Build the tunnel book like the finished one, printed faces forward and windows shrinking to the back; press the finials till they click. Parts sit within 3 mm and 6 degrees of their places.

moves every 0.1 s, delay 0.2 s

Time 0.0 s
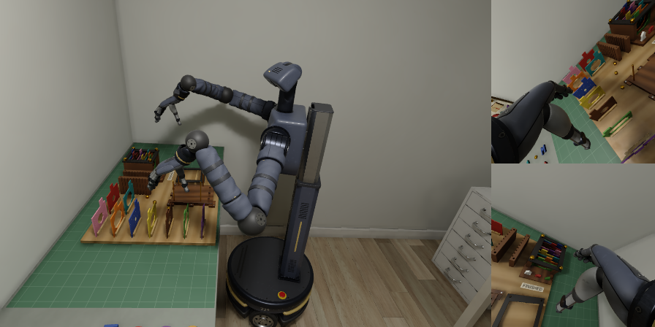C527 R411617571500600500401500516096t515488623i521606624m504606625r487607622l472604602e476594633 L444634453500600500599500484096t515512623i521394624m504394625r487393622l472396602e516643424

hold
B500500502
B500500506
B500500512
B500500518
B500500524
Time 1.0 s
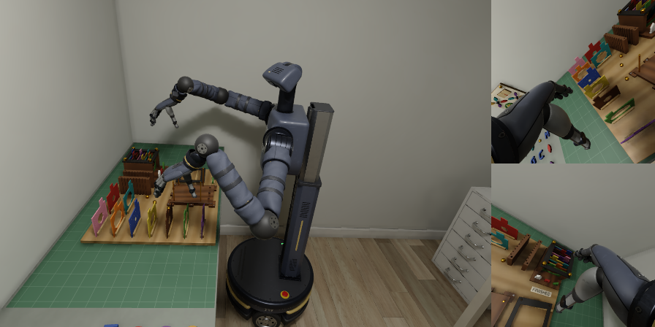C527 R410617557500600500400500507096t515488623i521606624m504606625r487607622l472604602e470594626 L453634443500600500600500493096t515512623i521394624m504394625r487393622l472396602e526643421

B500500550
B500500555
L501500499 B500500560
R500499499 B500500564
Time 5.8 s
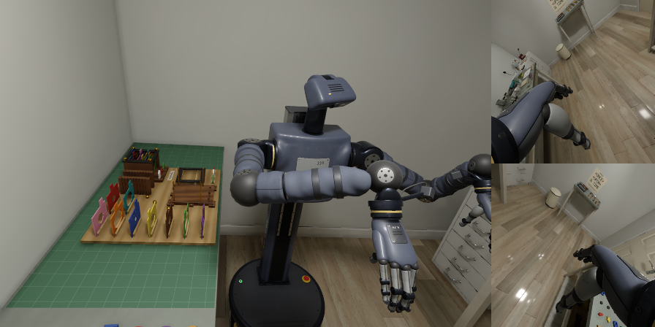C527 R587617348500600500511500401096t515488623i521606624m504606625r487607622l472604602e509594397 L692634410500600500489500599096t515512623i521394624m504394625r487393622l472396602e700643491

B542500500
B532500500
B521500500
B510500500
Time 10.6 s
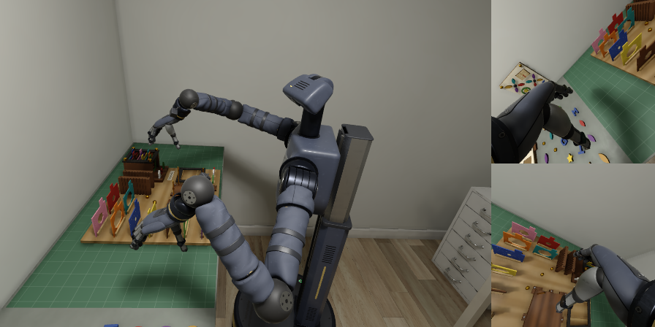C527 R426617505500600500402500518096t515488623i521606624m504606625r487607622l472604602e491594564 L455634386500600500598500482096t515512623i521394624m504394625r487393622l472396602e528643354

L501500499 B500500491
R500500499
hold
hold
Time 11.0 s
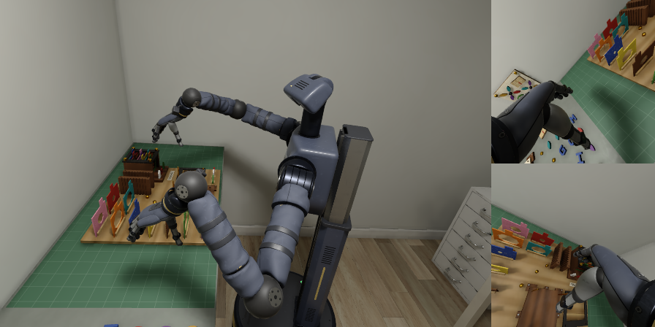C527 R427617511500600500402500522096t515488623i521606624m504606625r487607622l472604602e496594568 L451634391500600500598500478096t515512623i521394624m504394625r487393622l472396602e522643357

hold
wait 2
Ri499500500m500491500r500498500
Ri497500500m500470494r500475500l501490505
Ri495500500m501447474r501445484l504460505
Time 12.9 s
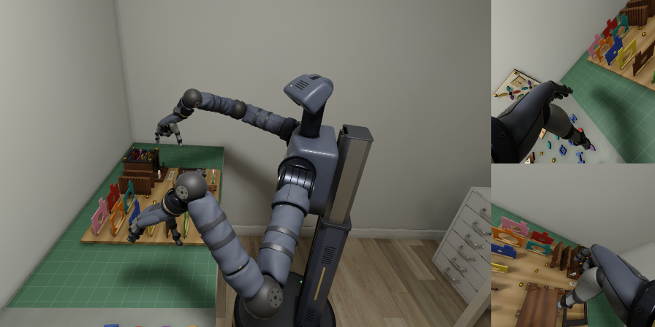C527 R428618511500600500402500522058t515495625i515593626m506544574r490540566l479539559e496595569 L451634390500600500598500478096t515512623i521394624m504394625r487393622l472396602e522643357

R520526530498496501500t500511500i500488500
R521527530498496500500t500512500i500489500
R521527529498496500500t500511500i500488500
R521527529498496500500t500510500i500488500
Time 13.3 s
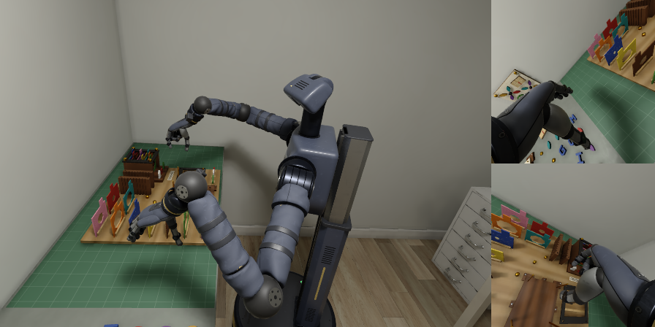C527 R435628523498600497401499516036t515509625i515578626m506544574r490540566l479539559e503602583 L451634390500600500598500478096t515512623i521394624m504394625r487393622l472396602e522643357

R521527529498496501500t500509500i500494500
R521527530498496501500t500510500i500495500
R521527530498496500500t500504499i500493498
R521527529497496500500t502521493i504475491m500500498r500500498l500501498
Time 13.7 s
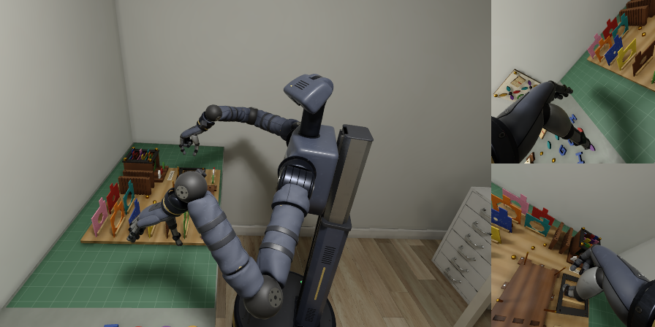C527 R445640535497600494401498510018t515522625i515567626m506544574r490540566l479539559e515610598 L451634390500600500598500478096t515512623i521394624m504394625r487393622l472396602e522643357

R521527529497496500500t500503500i500498500m500499500r499500500l500501500
R521526530498496500500t501517495i502487495m500500498r500500499l500500499
R521526530498496501500t498493503i497513504m500500501r500500501l500500501
R521527529498496501500t499495502
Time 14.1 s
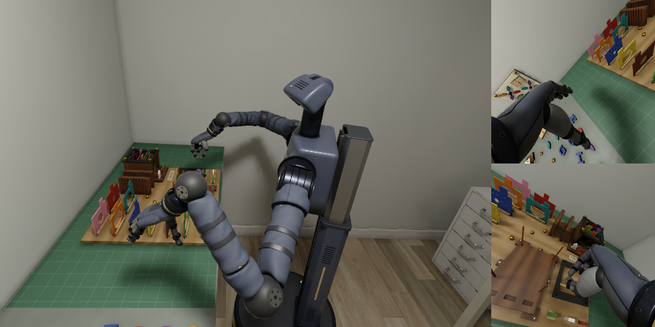C527 R454652548497599490400498504000t516534622i517554623m506543574r490540565l479539559e532617610 L451634390500600500598500478096t515512623i521394624m504394625r487393622l472396602e522643357

R521527529498496500500
R521527529498497500500i499505501
R519525527498497500500
R516521522498497500500t500499500
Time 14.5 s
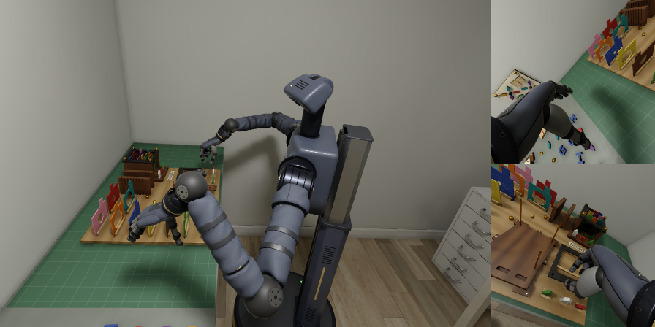C527 R463664561497599487400497498008t515530624i515563625m506544574r490540566l478539559e551620617 L451634390500600500598500478096t515512623i521394624m504394625r487393622l472396602e522643357

R510517514
R504513507499499500500
R501507502
R500503500
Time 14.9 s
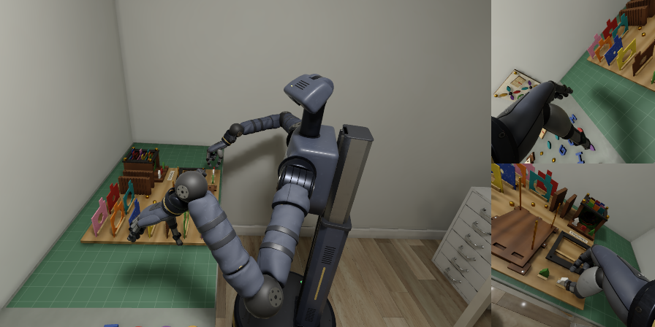C527 R469673569497599484400496495009t515529624i515564625m506544574r490540566l478539559e563619619 L452634390500600500598500478096t515512623i521394624m504394625r487393622l472396602e522643357

hold
hold
hold
R500507500t500503500i500498500
R500514500501499500500t501507498i501494498m500500498r500500499l501500499
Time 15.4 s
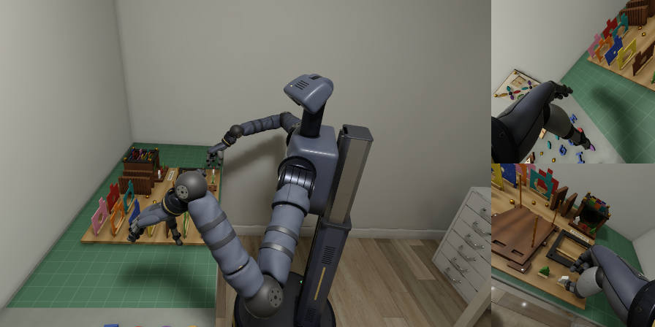C527 R469674569497599484400496494009t515529624i515564625m506544574r490540566l478539559e564619619 L451634390500600500598500478096t515512623i521394624m504394625r487393622l472396602e522643357

R500516500t500503500i500498500m500500499r500501500l501500500
R500513500t501506499i501495499m500500498r500500498l500500499
R501508500t500501501i500499501m500500501r500500501l500500501
Rt499502501i500498501
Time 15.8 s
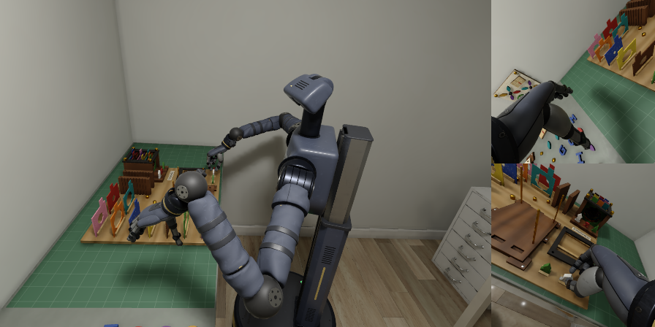C527 R469679569498599485400496493002t515534623i516560624m506544573r490540565l479539559e563621619 L451634390500600500598500478096t515512623i521394624m504394625r487393622l472396602e522643357

Rt499502501i500498501
Rt499504500i500496500
Rt500505500i500494500
Rt501504499i501496499
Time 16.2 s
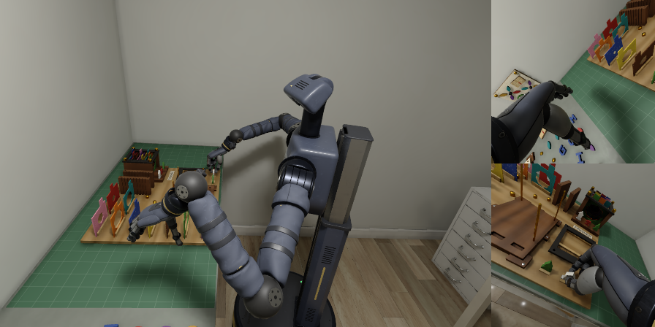C527 R469681569498599485400496494000t515536625i516558626m506544574r490540566l479539560e563621619 L451634390500600500598500478096t515512623i521394624m504394625r487393622l472396602e522643357

Rt501509497i501491497m500500498r500500498l500500498
Rt502514495i503487494m500500497r500500497
R500498500t502515494i503486494m500500497l501500497
R500491500t502516494i503484494m500500497r500500497
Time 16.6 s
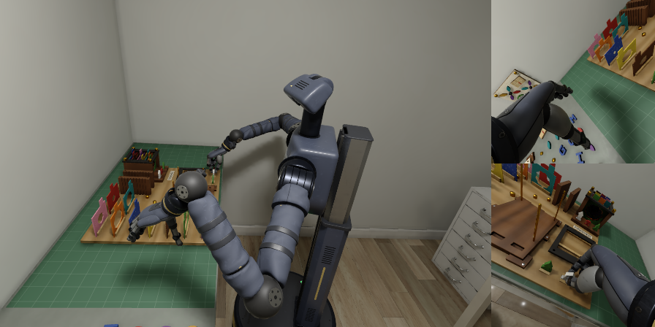C527 R469681569497599485400496494000t515537625i516556626m506544574r490540566l479539559e563621619 L451634390500600500598500478096t515512623i521394624m504394625r487393622l472396602e522643357

R500482499t501515495m500500497r500500497l501501497
R500474494m500500497r500500497
R500470486m500500497r500500497l500500498
R500475476m500500497r500500497l500500498
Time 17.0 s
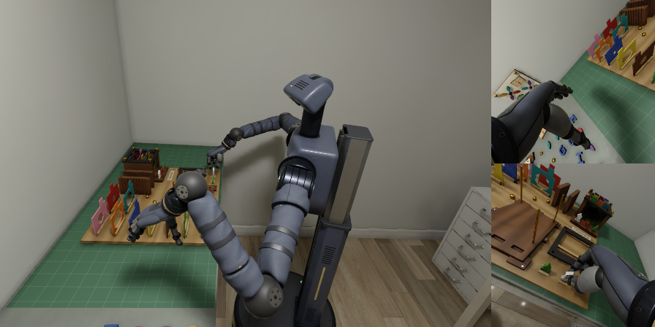C527 R469677569497599485400496494000t515539624i517556626m506544569r490540562l479540556e564620619 L451634390500600500598500478096t515512623i521394624m504394625r487393622l472396602e522643357

R500482466500501500500
R500485458t503515495m500500497r500501497l500501498
R500486454500501499500e464503492
R500488455
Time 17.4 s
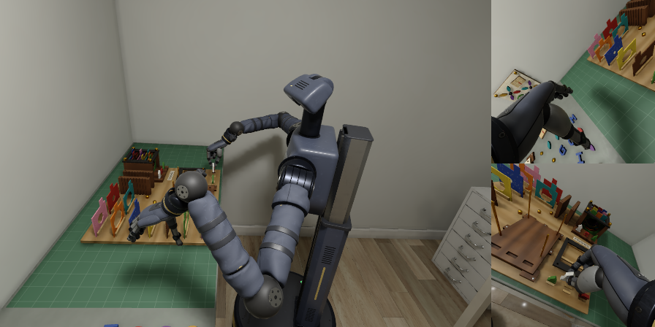C527 R469666559497599485400496494000t514539624i517556626m506544566r490540559l479540553e559620619 L452634390500600500598500478096t515512623i521394624m504394625r487393622l472396602e522643357

R500491457500501500500m500501498r499501499l500501499
R500500458
R501509459
R501516459500501499500t503515495r500502499
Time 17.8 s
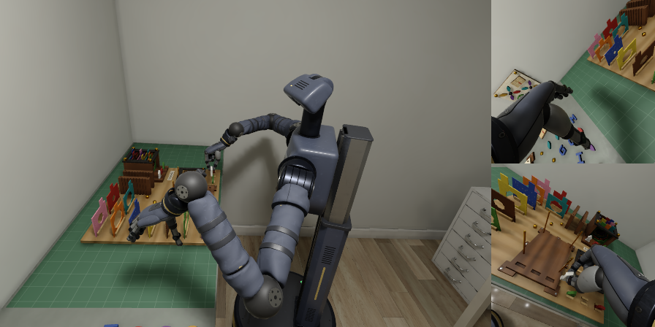C527 R469661540498599485400497496000t515539624i517556626m506544563r490541557l478541552e543622614 L451634390500600500598500478096t515512623i521394624m504394625r487393622l472396602e522643357

R500518458
R500521460500501500500
R501522466
R501518479
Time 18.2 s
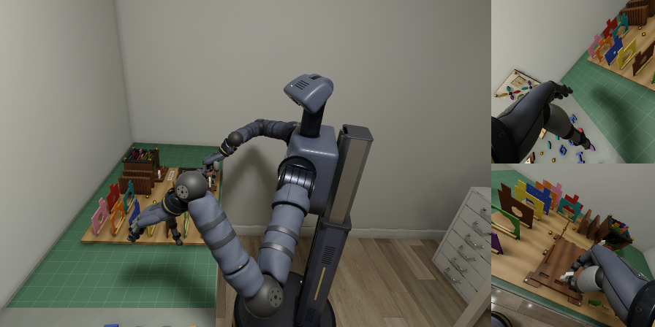C527 R470667521498599485400498497000t515539625i517556626m506545562r490543556l478542551e527629604 L451634390500600500598500478096t515512623i521394624m504394625r487393622l472396602e522643357

R501514491
R500508497
R500503499t504515495i501485494
hold
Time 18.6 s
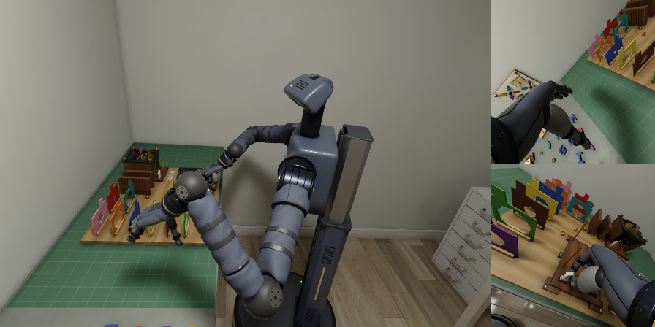C527 R470675511498599485400497498000t515539625i517556626m506545562r490543556l478542551e520636597 L451634390500600500598500478096t515512623i521394624m504394625r487393622l472396602e522643357

R500500501
hold
hold
hold
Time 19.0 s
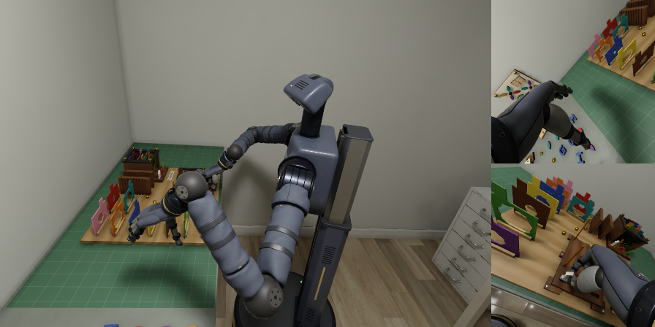C527 R470676511498599485400497498000t516539625i516556626m506545562r490543556l478542551e520636596 L451634390500600500598500478096t515512623i521394624m504394625r487393622l472396602e522643357

hold
R501499501500499501500
R501500501500498501500
R501503501
R500505500
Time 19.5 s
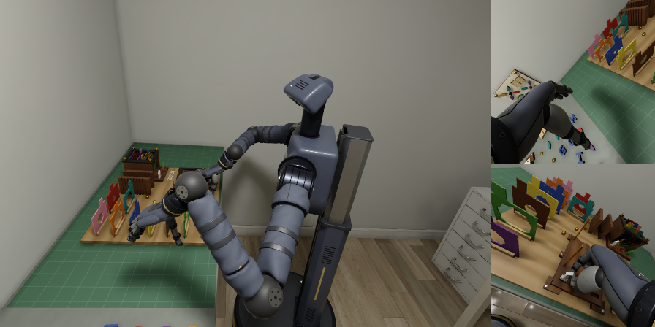C527 R470676511497599485400497497000t516539625i516556626m506545562r490543556l478542551e520636597 L451634390500600500598500478096t515512623i521394624m504394625r487393622l472396602e522643357

R500506500
R500506500
hold
hold
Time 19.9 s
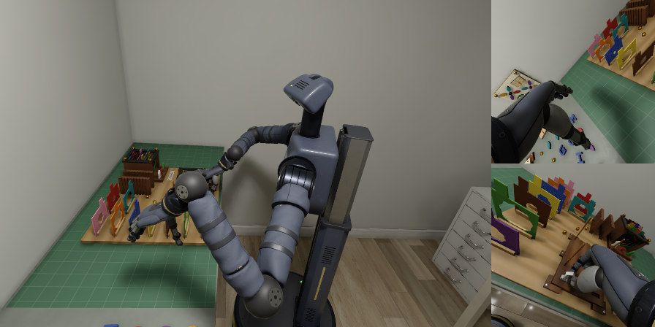C527 R470678511497599485400497496000t516539625i516556626m506545562r490543556l478542551e521637597 L451634390500600500598500478096t515512623i521394624m504394625r487393622l472396602e522643357

R501500500
hold
hold
hold
hold
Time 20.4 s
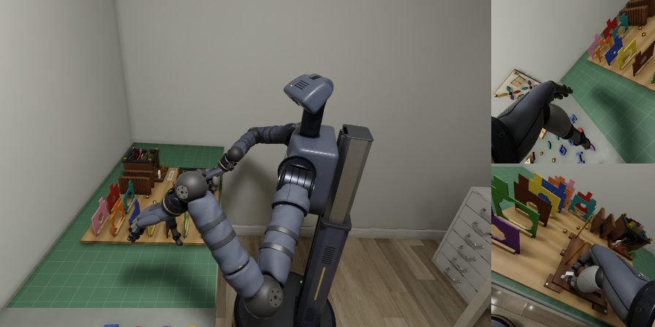C527 R470679511497599485400497496000t516539625i516556626m506545562r490543556l478542551e521637597 L451634390500600500598500478096t515512623i521394624m504394625r487393622l472396602e522643357

R500501501501501500500t501511496i502488496
Rt501504499i501496499
Rt500499500i500501500
Rt500498500i499502500
Rt500497500i499503500
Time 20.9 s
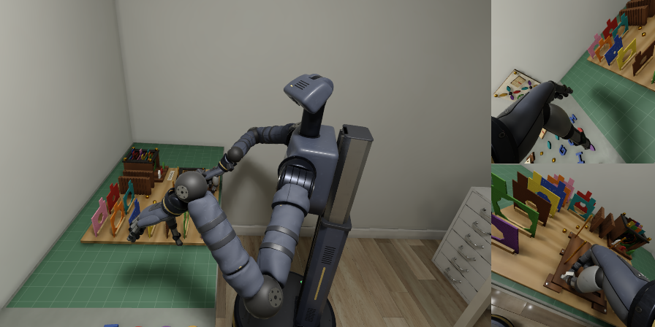C527 R470679512497599486400497497000t516538625i516557626m506545562r490543556l478542551e521637597 L451634390500600500598500478096t515512623i521394624m504394625r487393622l472396602e522643357

Rt500496500i499504500
Rt500492499i499508499m500499505r500498504l501498502
Ri500505499m500499504l501497503
Rt500496500m500499507r500498507l500498505
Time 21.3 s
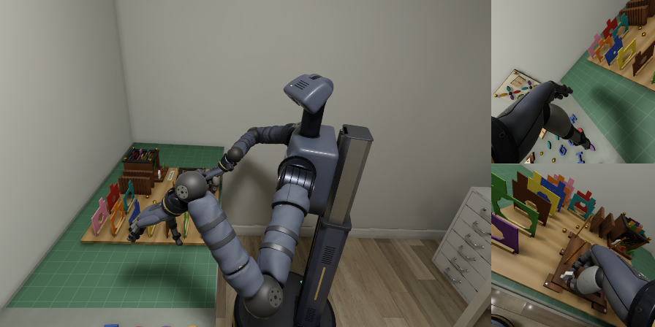C527 R470679512497599486400497497003t515534625i515560626m506545562r490543556l478542551e521637597 L451634390500600500598500478096t515512623i521394624m504394625r487393622l472396602e522643357

Rm500500504r500500504l500499504
Rr500500502
Rm500500502r500500502l501500502
Rm500500502r500500502
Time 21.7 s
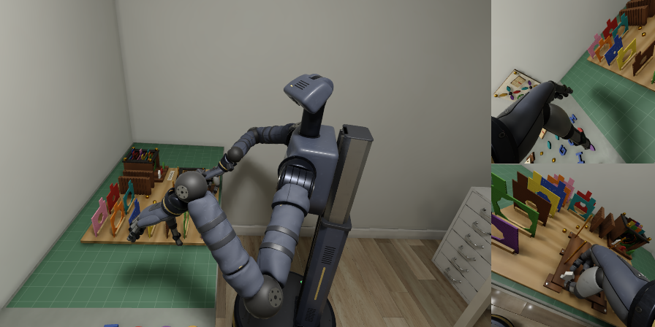C527 R470679512497599486400497497010t515529625i516565625m507544570r490541563l478539557e521637597 L451634390500600500598500478096t515512623i521394624m504394625r487393622l472396602e522643357

Rm500500502r500500502l501500502
Rm500500502r500500502l500500502
R500498500m500500502
R500490500m500500502r500499501
R500481500t500501499i500501500
R500472503i500499500
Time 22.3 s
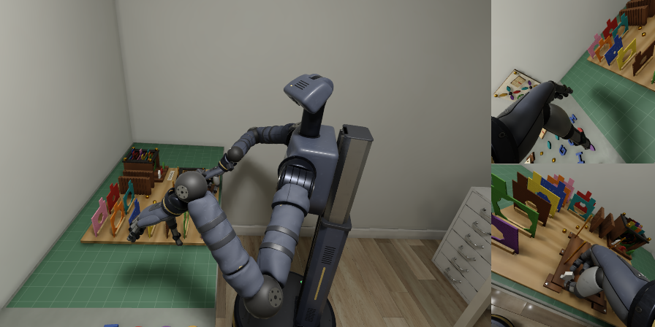C527 R470678512497599486400497497010t515529625i516565625m507543573r490541566l479539559e521637597 L451634390500600500598500478096t515512623i521394624m504394625r487393622l472396602e522643357

R500467508
R500471519501500500500
R500479532502500500500
R500484542503499500500
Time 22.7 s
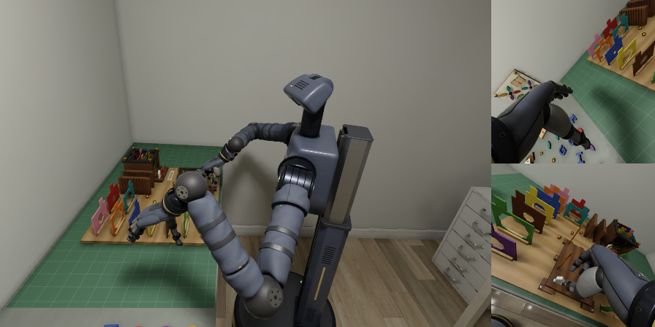C527 R470666514497599486400496497009t515530624i516564625m507543574r490540566l479539560e520631598 L451634390500600500598500478096t515512623i521394624m504394625r487393622l472396602e522643357

R499486548503499500500
R499489547503500500500
R499494544502500500500
R499505543502499500500
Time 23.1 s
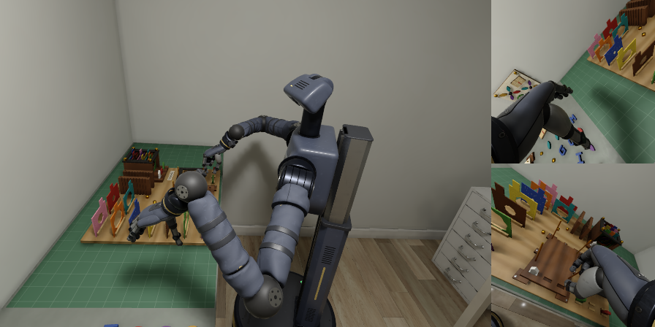C527 R470659533497599490400496496009t515530624i516564625m507543574r490540566l479539560e532623609 L451634390500600500598500478096t515512623i521394624m504394625r487393622l472396602e522643357

R499514546503500500500
R499518548503500500500
R500518548503500500500
R499518548503500500500
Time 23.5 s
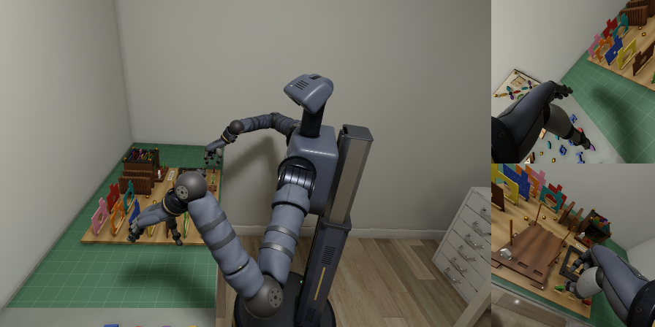C527 R469662553497600494400496495009t515530624i516564625m507543574r490540566l479539560e548620616 L451634390500600500598500478096t515512623i521394624m504394625r487393622l472396602e522643357

R499519548503499501500
R500518544503499501500
R500515538
R499514524501500500500
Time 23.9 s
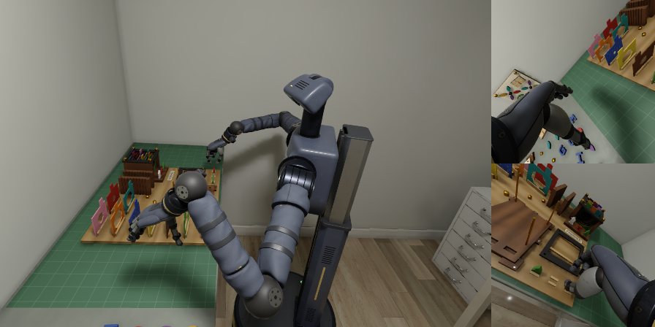C527 R469670574496600498400496494009t515530624i516564625m507543574r490540566l479539560e562618619 L451634390500600500598500478096t515512623i521394624m504394625r487393622l472396602e522643357

R499513511501500500500
R500508503
R500503501
hold
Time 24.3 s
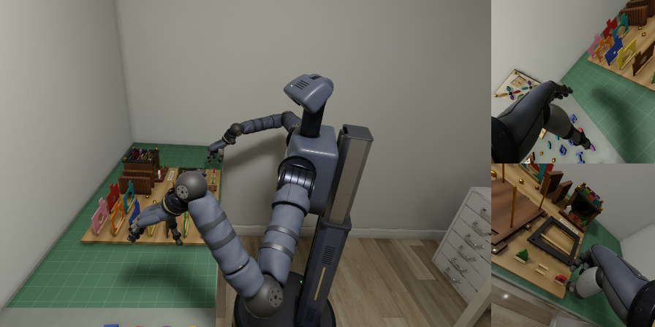C527 R468676583496600500400496494009t515530624i516564625m507543574r490540566l479539560e567618620 L451634390500600500598500478096t515512623i521394624m504394625r487393622l472396602e522643357

hold
hold
R500508499
R500515499t500504499i500495499m500500499r500500499l500500499
R500517499t500499500i499500500m500500501r500501500l501500500
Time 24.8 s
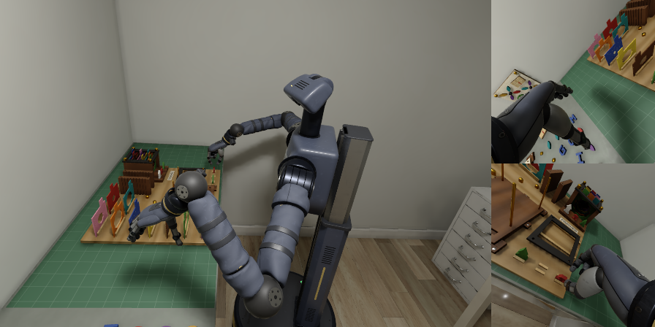C527 R468677584496600500400496494009t515530624i516564625m507543574r490540566l479539560e567618620 L451634390500600500598500478096t515512623i521394624m504394625r487393622l472396602e522643357

R499515499t500504499i500496499m500500499r500500499l500500499
R499508500t500500501i500499501m499500501r500500501l500500501
R500502500t499502501i500497501
Ri500497501m500500501
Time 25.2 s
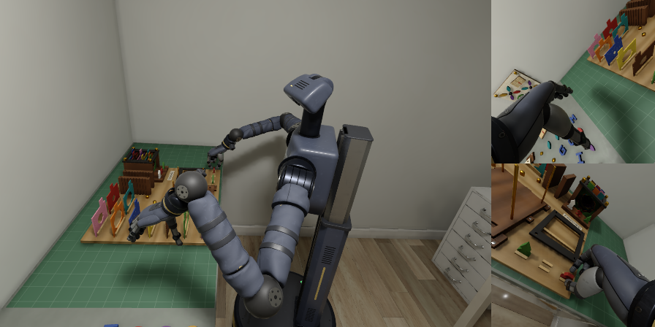C527 R468683583496600500400496494005t515532623i515561625m507543573r490540565l479539559e566620619 L451634390500600500598500478096t515512623i521394624m504394625r487393622l472396602e522643357

Rt500504500i501494500
Rt500505500i501494500
Ri501494500
Rt500501500i500497499
